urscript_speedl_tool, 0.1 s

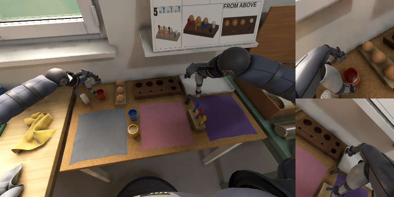R 193 406 389, 0 100 0, -17 0 98, 96, tips 15 -12 123, 23 106 124, 6 106 125, -10 40 66, -22 39 60. L -276 521 482, 31 95 5, 3 4 -100, 69, tips 15 -5 124, 24 -89 125, 6 -88 125, -9 -40 66, -22 -39 60. Base. Head -10 52. Camera 610, 0 79 62, 100 0 0

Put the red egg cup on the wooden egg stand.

speedl(in_tool([0.000, 0.000, 0.000, 0.00, 0.00, 0.00]), a=5) # right
rq_move(0) # right
set_thumb([0.000, 0.000, 0.000]) # right
set_index([0.000, 0.000, 0.000]) # right
set_middle([0.000, 0.000, 0.000]) # right
set_ring([0.000, 0.000, 0.000]) # right
set_little([0.000, 0.000, 0.000]) # right
speedl(in_tool([-0.012, 0.001, 0.036, 0.00, 0.00, 0.00]), a=5) # left
rq_move(72) # left
set_thumb([0.000, 0.000, 0.000]) # left
set_index([0.000, 0.000, 0.000]) # left
set_middle([0.000, 0.000, 0.000]) # left
set_ring([0.000, 0.000, 0.000]) # left
set_little([0.000, 0.000, 0.000]) # left
set_base([0.000, 0.000, 0.00])
set_head([0.00, 0.00])
